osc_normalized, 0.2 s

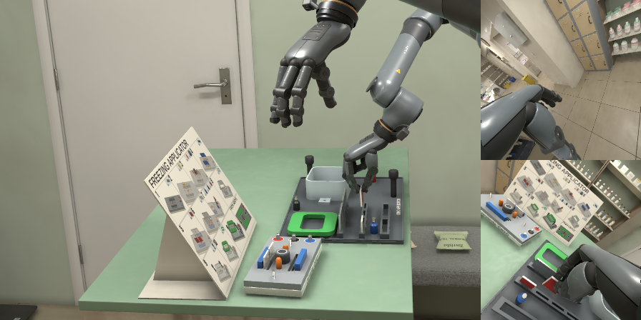R 437 -255 114, 0 0 -100, 98 -20 0, 0, tips 17 39 123, 24 55 125, 6 55 125, -13 42 57. L 602 336 462, 0 0 -100, -71 -70 0, 96, tips 17 13 122, 29 -106 123, 6 -107 125, -18 -107 121. Camera 682 1517 748, 2 -96 -29, -100 0 -7

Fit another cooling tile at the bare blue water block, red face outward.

[0.103, 0.143, 0.228, 0.000, 0.000, 0.000, 1.00, 0.000, 0.000, 0.000, 0.000, 0.000, 0.000, 0.000, 0.000, 0.000, 0.000, 0.000, 0.000, -0.001, 0.001, 0.000, 0.000, 0.000, 0.000, -1.00, 0.000, 0.000, 0.000, 0.000, 0.000, 0.000, 0.000, 0.000, 0.000, 0.000, 0.000, 0.000]
